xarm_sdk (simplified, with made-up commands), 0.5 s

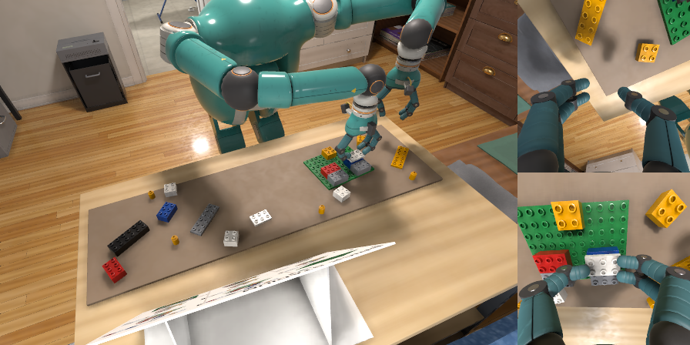R 486 123 829, 0 2 -100, -5 100 2, 34, tips 0 -27 129, 12 25 130, -12 24 130. L 419 303 875, 0 0 -100, -55 -83 0, 40, tips 0 29 146, 12 -28 147, -12 -28 147. Base. Camera 1004 -380 1436, -67 26 -70, 41 91 -5
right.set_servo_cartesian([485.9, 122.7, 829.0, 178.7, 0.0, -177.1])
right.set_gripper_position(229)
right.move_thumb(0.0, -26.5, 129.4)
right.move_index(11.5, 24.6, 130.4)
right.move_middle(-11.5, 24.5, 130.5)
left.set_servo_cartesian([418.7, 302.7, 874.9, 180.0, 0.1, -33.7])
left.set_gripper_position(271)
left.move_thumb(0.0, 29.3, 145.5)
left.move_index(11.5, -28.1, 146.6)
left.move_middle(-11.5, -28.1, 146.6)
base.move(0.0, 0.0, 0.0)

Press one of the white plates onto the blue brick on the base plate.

right.set_servo_cartesian([485.3, 122.7, 824.1, 179.3, 0.3, -176.6])
right.set_gripper_position(128)
right.move_thumb(0.0, -21.6, 127.3)
right.move_index(11.5, 20.9, 129.3)
right.move_middle(-11.5, 20.9, 129.3)
left.set_servo_cartesian([418.7, 302.7, 874.8, 180.0, 0.1, -33.7])
left.set_gripper_position(273)
left.move_thumb(0.0, 29.2, 146.2)
left.move_index(11.5, -28.8, 146.5)
left.move_middle(-11.5, -28.8, 146.5)
base.move(-0.1, 0.0, 0.0)
